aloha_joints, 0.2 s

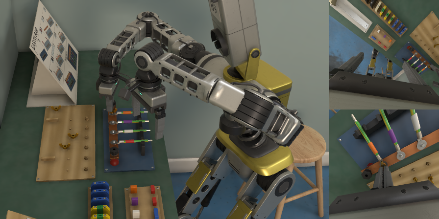R joints 69 92 -70 127 -90 89 -103, 307 -369 72, 0 0 -100, 67 74 0, 3. L joints 131 18 -100 85 -52 98 -114, 401 46 311, 0 0 -100, 0 -100 0, 110. Torso joints 335. Base. Camera 986 986 1152, -46 -67 -58, -84 54 4
[2.287, 0.322, -1.742, 1.481, -0.902, 1.702, -1.995, 1.00, 1.206, 1.605, -1.221, 2.220, -1.567, 1.549, -1.790, 0.03, 0.335, 0.000, 0.000, 0.000]

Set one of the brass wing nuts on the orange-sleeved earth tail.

[2.287, 0.319, -1.743, 1.477, -0.902, 1.703, -1.996, 1.00, 1.181, 1.625, -1.208, 2.221, -1.561, 1.531, -1.285, 0.00, 0.335, 0.000, 0.000, 0.000]
